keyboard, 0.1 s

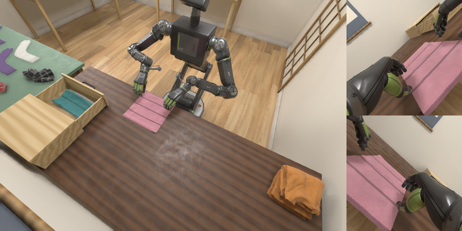R -182 831 751, -10 91 -39, -23 -40 -88, 45, tips 15 17 124, 21 77 125, 4 77 125, -13 77 121, -28 79 109. L 10 829 643, -32 91 -26, 69 41 59, 45, tips 15 -17 124, 21 -76 125, 4 -77 125, -13 -77 122, -27 -80 109. Base. Camera 886, 4 83 56, 100 -5 0

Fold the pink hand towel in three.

R> d4 f1 w8 i3 e1 l1 L> d4 f1 w9 i2 q1 l2
